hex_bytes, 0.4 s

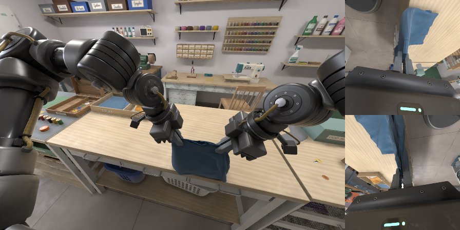R 150 292 239, -35 89 28, -23 21 -95, 6. L 24 291 269, 44 89 9, 23 -21 95, 5. Base. Camera 1452, 0 57 82, 100 0 0

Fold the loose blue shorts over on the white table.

74B8C186279981D8E1F1B8BA7987CA8E47F084DFFF800800800
